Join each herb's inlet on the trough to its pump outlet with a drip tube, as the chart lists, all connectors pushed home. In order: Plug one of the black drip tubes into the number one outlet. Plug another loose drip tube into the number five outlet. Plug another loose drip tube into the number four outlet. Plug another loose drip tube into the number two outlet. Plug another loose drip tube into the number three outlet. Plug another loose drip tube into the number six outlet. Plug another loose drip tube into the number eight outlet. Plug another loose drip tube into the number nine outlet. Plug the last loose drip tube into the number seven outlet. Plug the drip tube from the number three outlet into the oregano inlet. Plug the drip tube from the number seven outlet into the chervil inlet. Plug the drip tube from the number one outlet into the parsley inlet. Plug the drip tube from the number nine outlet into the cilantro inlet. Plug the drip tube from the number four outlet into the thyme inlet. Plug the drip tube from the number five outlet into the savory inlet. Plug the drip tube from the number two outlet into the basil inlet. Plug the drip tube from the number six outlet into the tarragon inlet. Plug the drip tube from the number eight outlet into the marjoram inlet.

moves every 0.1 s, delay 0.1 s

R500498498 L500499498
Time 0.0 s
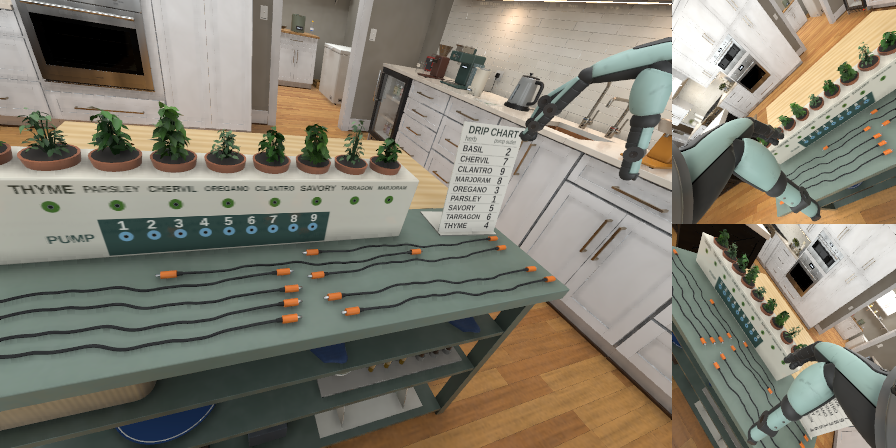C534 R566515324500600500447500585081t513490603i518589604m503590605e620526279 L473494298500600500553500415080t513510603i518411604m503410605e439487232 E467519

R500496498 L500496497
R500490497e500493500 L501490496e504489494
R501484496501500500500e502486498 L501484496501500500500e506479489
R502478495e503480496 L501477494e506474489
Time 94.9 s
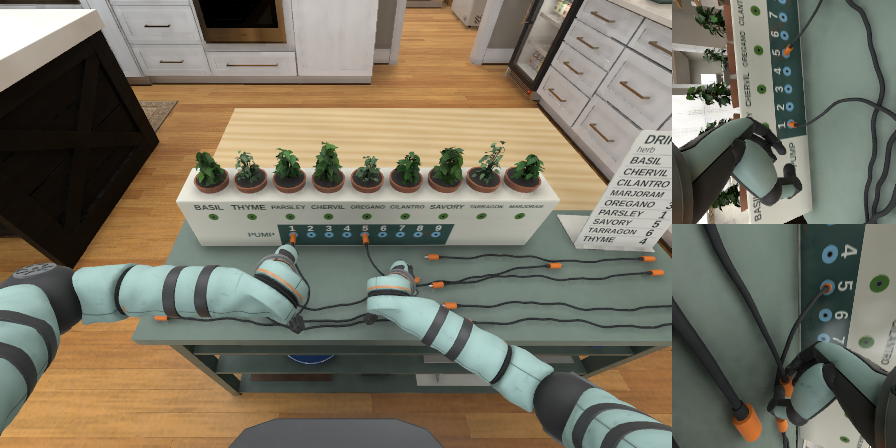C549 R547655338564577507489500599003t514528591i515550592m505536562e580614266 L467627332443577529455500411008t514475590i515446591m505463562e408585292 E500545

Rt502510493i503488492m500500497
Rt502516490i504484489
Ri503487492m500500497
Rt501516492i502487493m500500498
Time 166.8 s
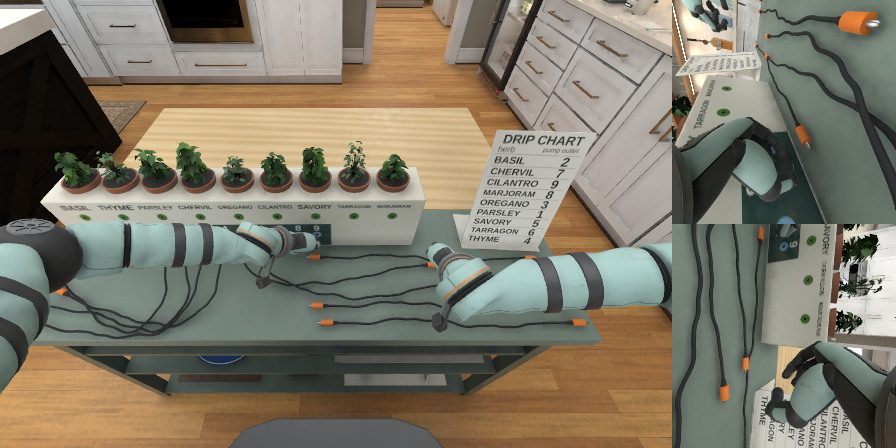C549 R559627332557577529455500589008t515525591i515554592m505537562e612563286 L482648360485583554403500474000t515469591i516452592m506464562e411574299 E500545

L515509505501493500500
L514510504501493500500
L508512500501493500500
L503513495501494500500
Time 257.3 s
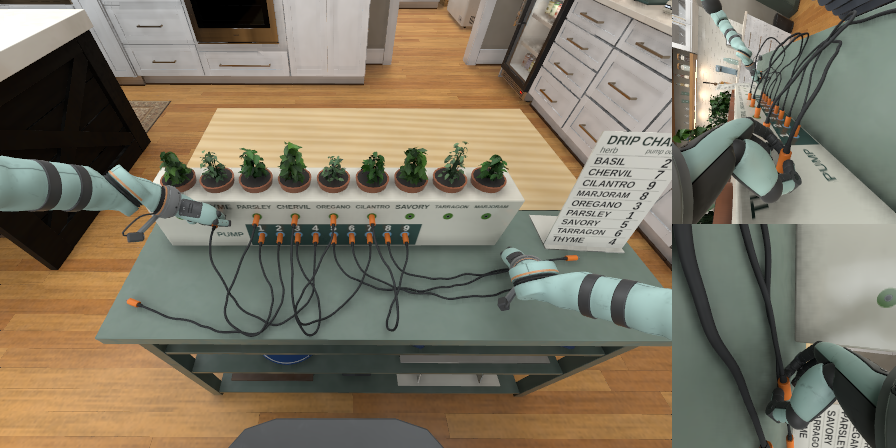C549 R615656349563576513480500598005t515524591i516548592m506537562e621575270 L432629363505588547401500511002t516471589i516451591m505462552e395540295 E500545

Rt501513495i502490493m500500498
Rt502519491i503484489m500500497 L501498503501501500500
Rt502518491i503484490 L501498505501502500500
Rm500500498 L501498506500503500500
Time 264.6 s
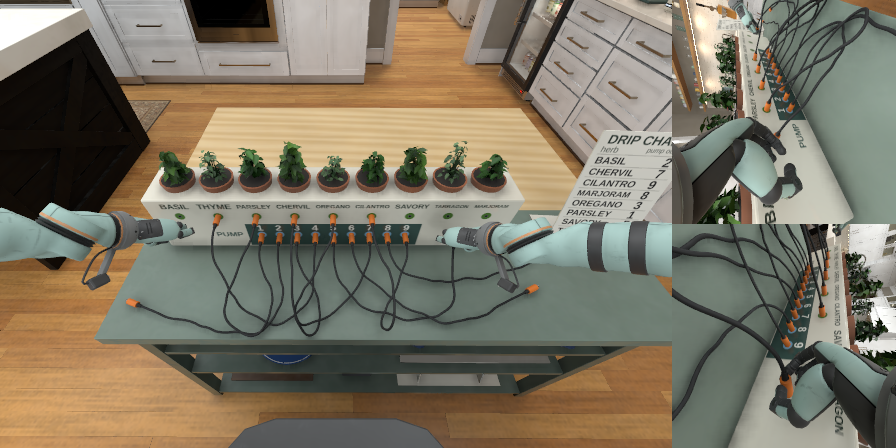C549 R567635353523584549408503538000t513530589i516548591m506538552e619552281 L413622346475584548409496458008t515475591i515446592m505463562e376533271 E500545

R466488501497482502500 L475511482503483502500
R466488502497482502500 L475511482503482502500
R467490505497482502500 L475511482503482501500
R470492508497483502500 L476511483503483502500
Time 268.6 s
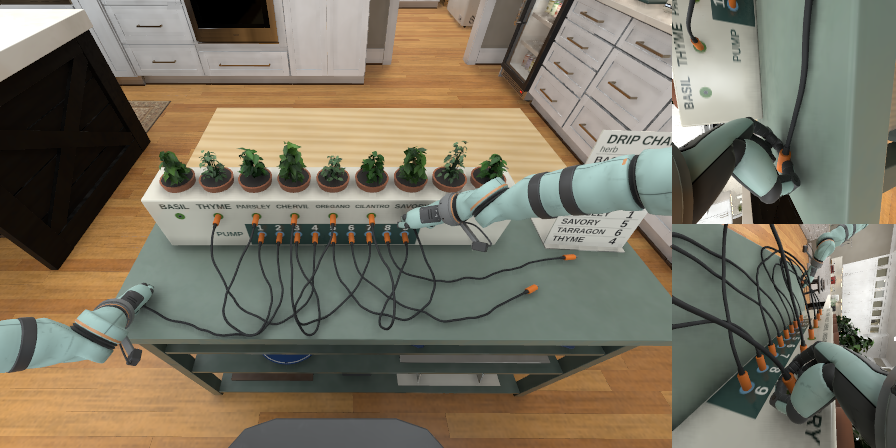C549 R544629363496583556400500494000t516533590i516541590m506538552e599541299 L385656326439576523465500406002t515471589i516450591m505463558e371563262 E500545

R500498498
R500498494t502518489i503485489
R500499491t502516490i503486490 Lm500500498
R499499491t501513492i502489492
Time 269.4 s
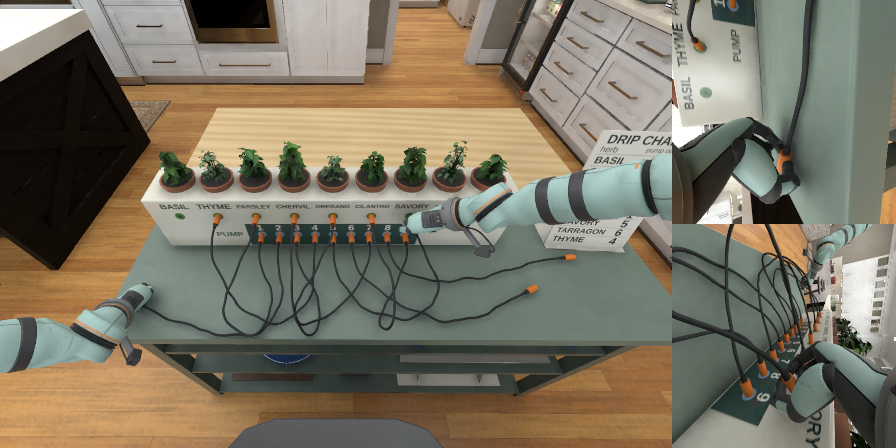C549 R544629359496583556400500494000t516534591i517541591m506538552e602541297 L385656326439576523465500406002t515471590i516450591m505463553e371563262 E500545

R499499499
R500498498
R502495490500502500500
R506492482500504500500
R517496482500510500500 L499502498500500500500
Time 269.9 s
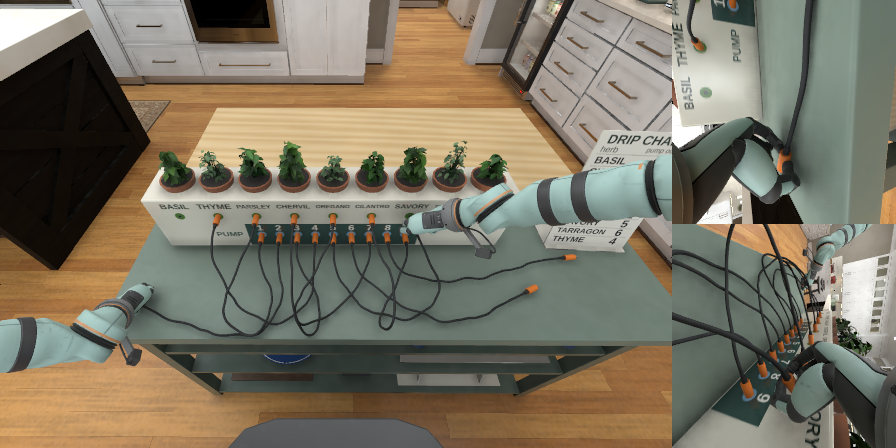C549 R545628356498583556400500496000t516534591i517541591m506538552e606541294 L385656326440576523465500406002t515471590i516450591m505462553e371563261 E500545

R528502486501516499500
R533506492502518499500
R535508497502518499500t501514491i502488491
R535509499501518499500t502516490i503486490
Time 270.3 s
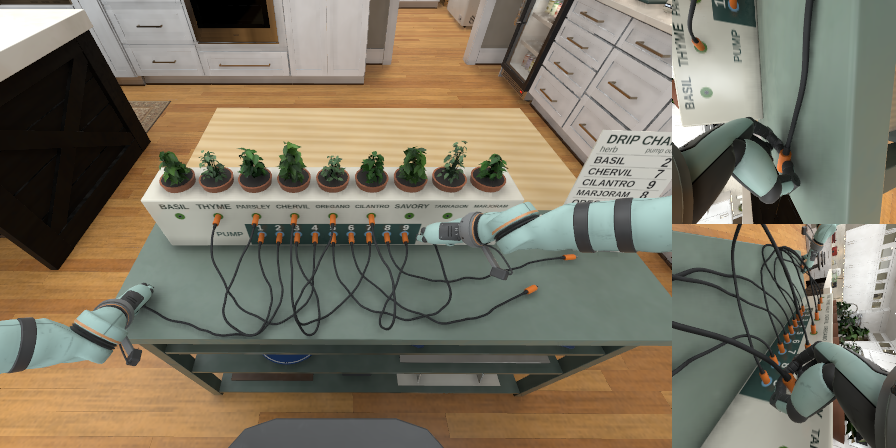C549 R557630352512582556402501519000t516534590i517541591m506538552e618549283 L385656326440576523465501406002t515471590i516450591m505462553e371563262 E500545

R534509499501519499500t502517488i503485488
R534509499502519499500t502518487i503484487
R534509499502518499500i504484487
R534509499502518499500
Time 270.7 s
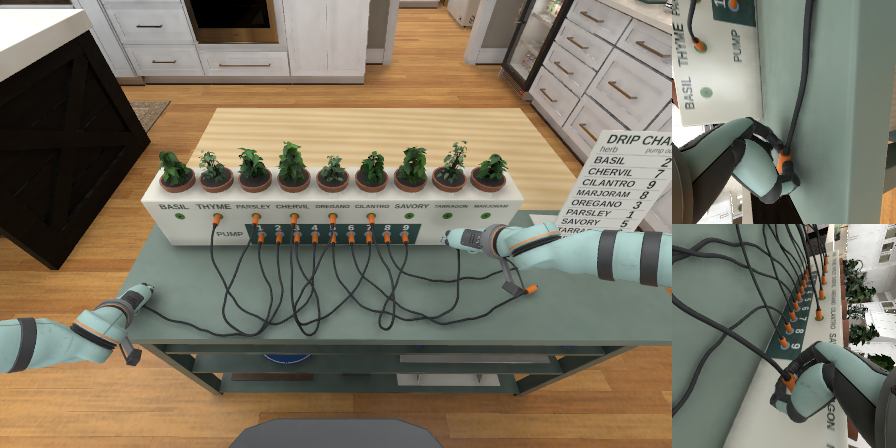C549 R573635351528581551411502546000t515534591i516541591m506538552e623557274 L385656326440576523465501406002t515471590i516450591m505462553e371563262 E500545

R534509499502519499500
R534510499502519499500
R534510499502518498500
R534509499502518498500e501509494
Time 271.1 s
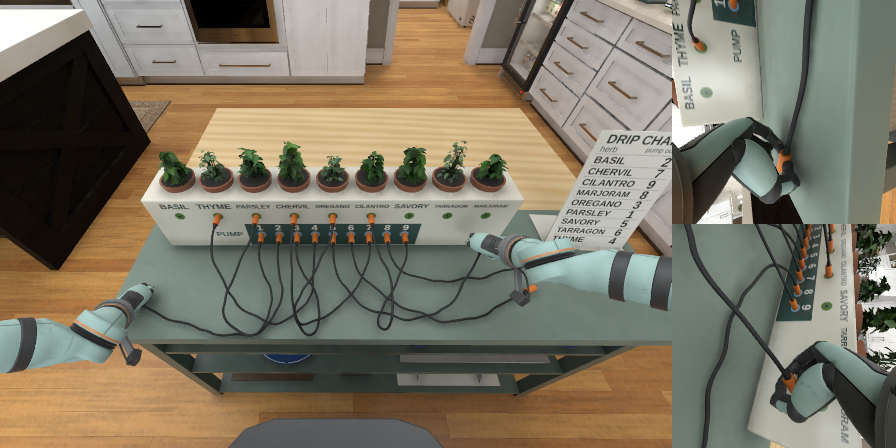C549 R589639351542580543427501569000t515534591i516541591m506538552e626563268 L385656326440576523465501406002t515471590i516450591m505462553e371563262 E500545

R534509500502519499500
R533510500502519499500
R532513499501518499500
R528518499501518498500
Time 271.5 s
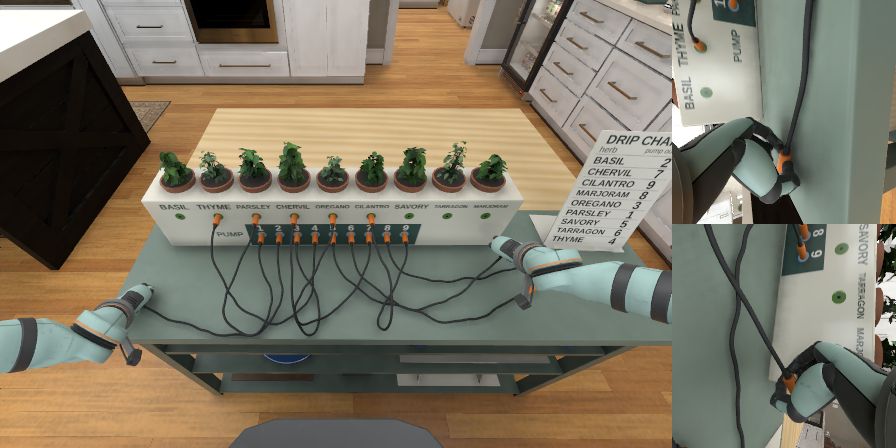C549 R605645351554578531450500586000t515534591i516541591m506538552e625568266 L385656327440576523465501406002t515471590i516450591m505462553e371563262 E500545

R523521499502518498500
R512521499501512499500 Lt503484491
R503517499500506499500
R499509500
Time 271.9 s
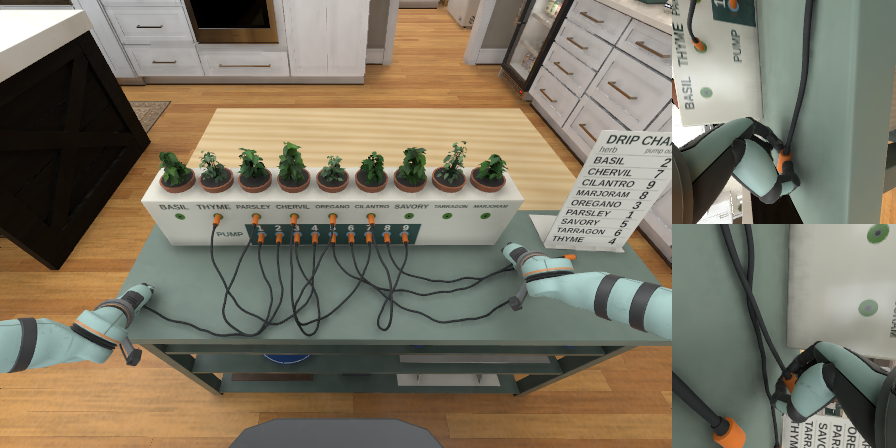C549 R614654350561577520469500595000t515534591i516541591m506538553e622576266 L385656326440576523465501406002t515471590i516450591m505462553e371563262 E500545

R499502500t502515491i503487491
Ri503487490
Rt502517489i503486489
R500499500t503518487i504484487
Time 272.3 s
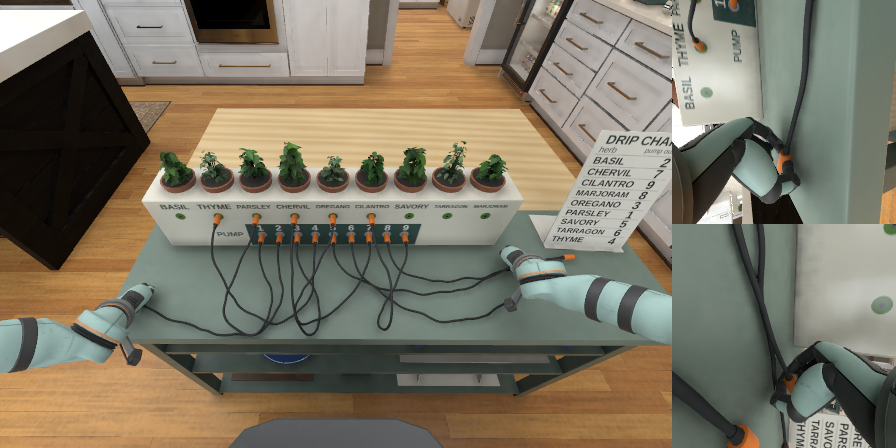C549 R614655350561577519470500595000t515534591i516541591m506538552e622577267 L385656327440576523465501406002t515471590i516450591m505462553e372563262 E500545

hold
hold
hold
hold
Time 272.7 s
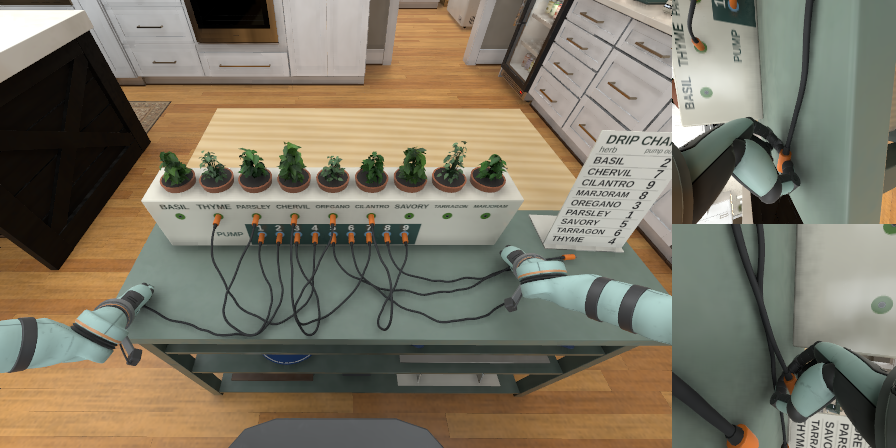C549 R614655350561577519470500595000t515534590i516541591m506538552e622577267 L385656327440576523465501406002t515471590i516450591m505462553e371563262 E500545

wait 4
Rt502514490i503489490m500500501
Rt500501499i500504498m500498503
Rt497483500i498518500m500498506
R499498500t497480501i497521501m500499509
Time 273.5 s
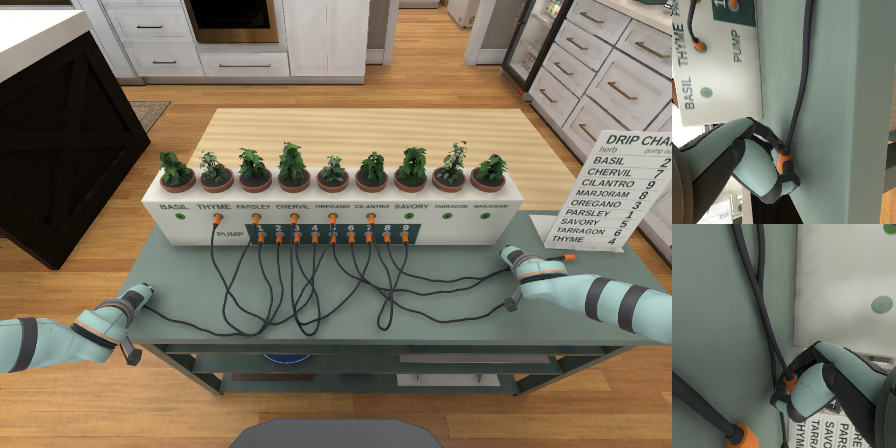C549 R614655350561577519470500595000t515534590i516544590m506537554e622577267 L385656327440576523465501406002t515471590i516450591m505462553e371563262 E500545

Rt497478501i497520501m499500508
Rt499488500i498512500
Rt500495500
Ri500502500
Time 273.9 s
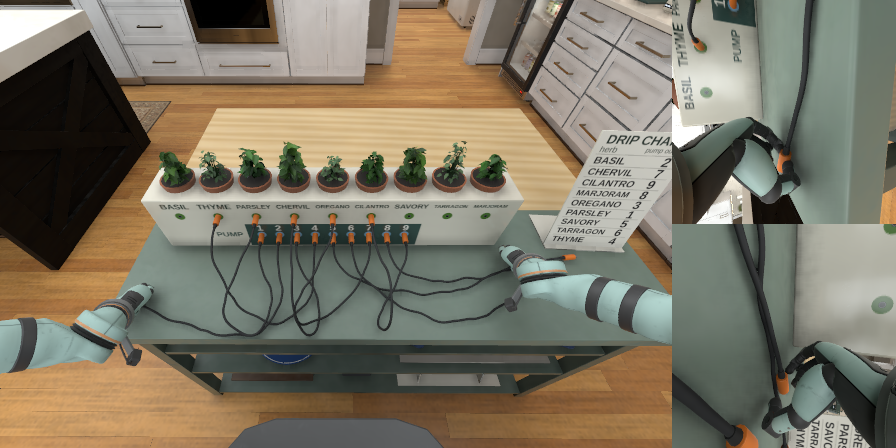C549 R614655350561577519470500595027t512512591i513566591m505536562e622577267 L385656326440576523465501406002t515471590i516450591m505462553e371563262 E500545

hold
hold
hold
hold
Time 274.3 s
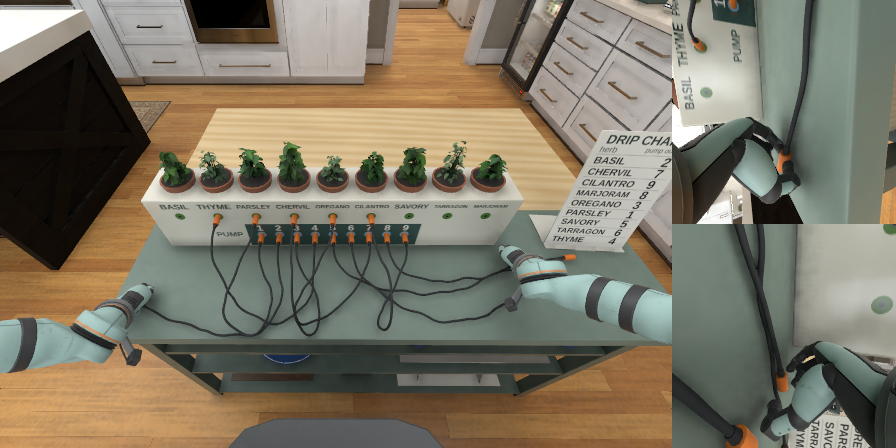C549 R614655350561577519470500595028t513512591i513567591m505536562e622577267 L385656326440576523465501406002t515471590i516450591m505462553e371563262 E500545

hold
R499498499
R498493499
R499487499
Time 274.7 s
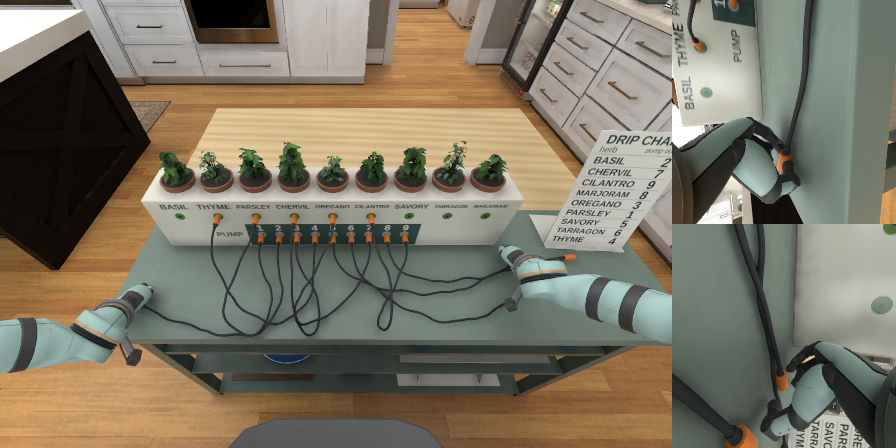C549 R614655350561577519470500595028t513512591i513567592m505536562e622576266 L385656326440576523465501406002t515471590i516450591m505462553e371563262 E500545

R499484499
R500483500
R499487500
hold
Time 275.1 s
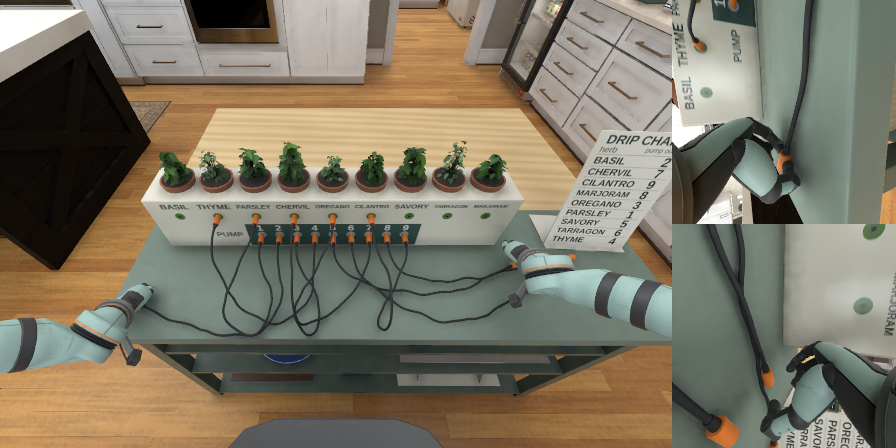C549 R614648350561577519470500595028t513512591i513567592m505536562e624572266 L385656327440576523465501406002t515471590i516450591m505462553e371563262 E500545

hold
Rt500501500i500499500
Rt501507499i500494500
Rt502512499i501488500
Rt501508500i500495500
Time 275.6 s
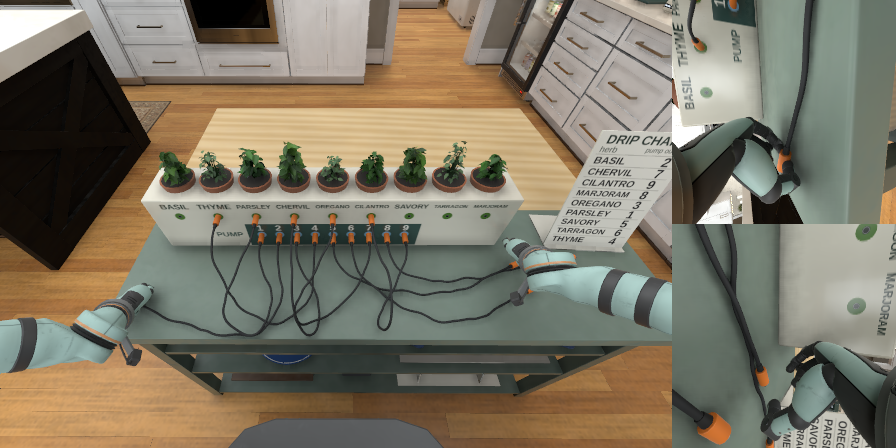C549 R614648350561577519470500595023t513515591i513564592m505536562e624572266 L385656326440576523465501406002t515471590i516450591m505462553e371563262 E500545

Rt500503499i500496498m501500499
Rt499495500i500497500m501500500
Rt501500500i500495500
hold
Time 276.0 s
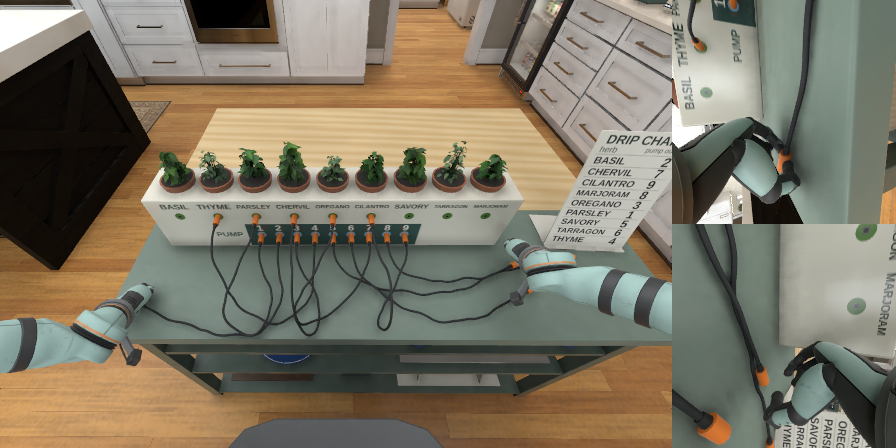C549 R614648350561577519470500595015t513519590i514557591m506536562e624572266 L385656326440576523465501406002t515471590i516450591m505462553e371563262 E500545

Rt500503500i500498500
Rt500504500 Lt503484491i502515492
Rt500503499i501496499
Rt501509497i502491496m500500498
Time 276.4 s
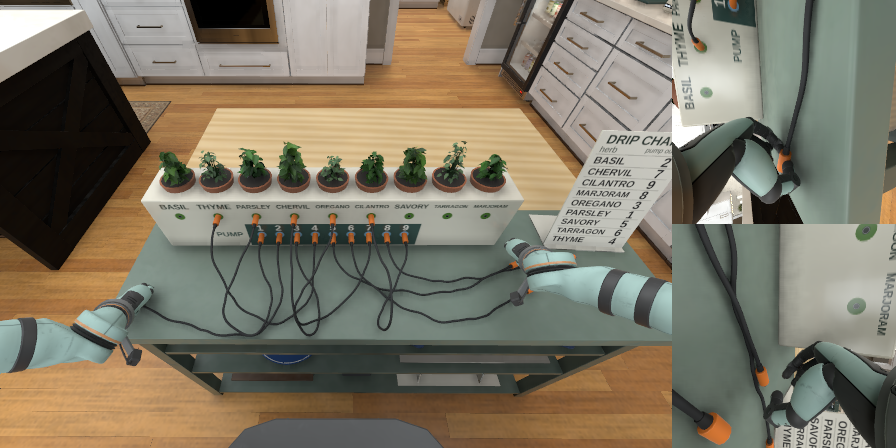C549 R614648350561577519470500595010t514522591i515554591m506536562e624572266 L385656327440576523465501406002t515471590i516450591m505462553e371563262 E500545

Rt500501500i500499500m499500500
Rt500500501i499504502
Ri499506502
hold
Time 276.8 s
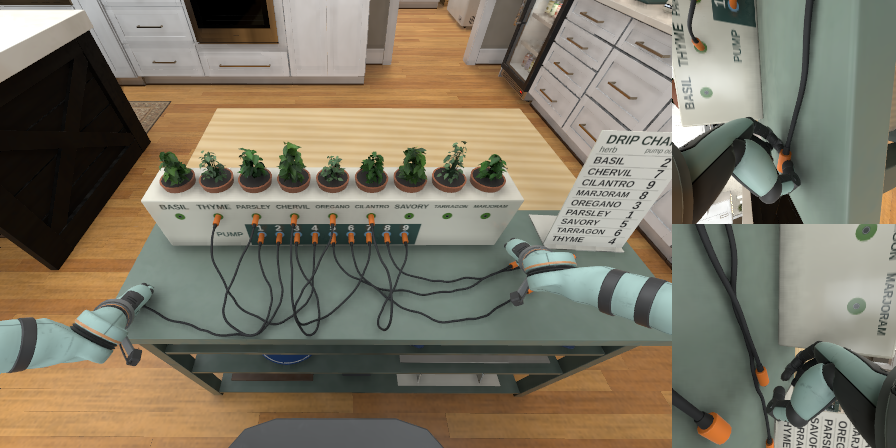C549 R614648350561577519470500595007t515525590i515553591m505536562e624572266 L385656327440576523465501406002t515471590i516450591m505462553e371563262 E500545

hold
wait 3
R499497500
hold
hold
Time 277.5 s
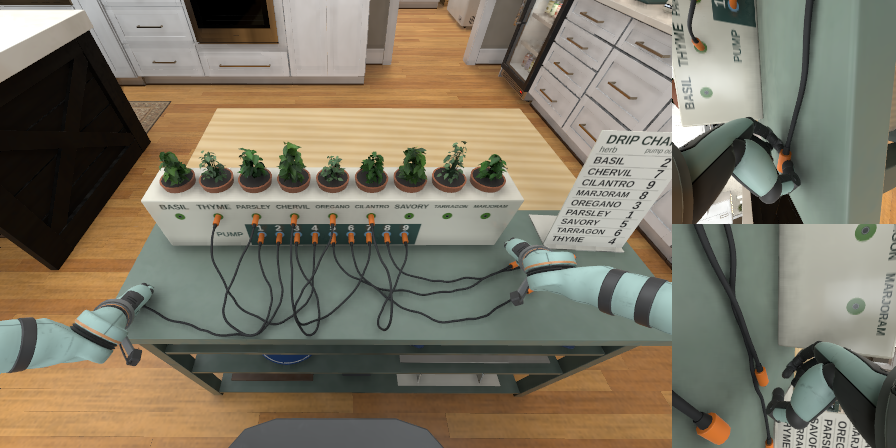C549 R614648350561577519470500595008t514525591i515555591m505536562e624572266 L385656327440576523465501406002t515471590i516450591m505462553e371563262 E500545

R499499499
R498504501501496500500
R497509502501493500500
R498513501500492500500
R498514500500493500500
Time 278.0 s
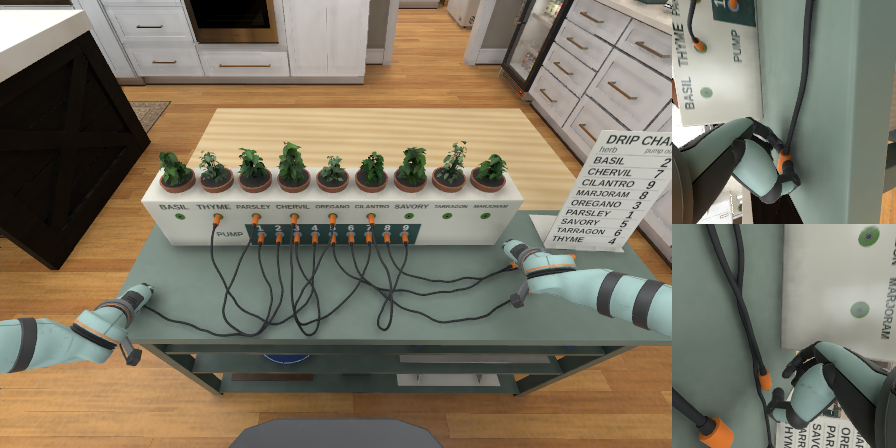C549 R613651351560577524464499593008t514525591i515555591m505536562e623574266 L385656327440576523465501406002t515471590i516450591m505462553e371563262 E500545

R498512500
R499507500
R500502500 L499502498
hold
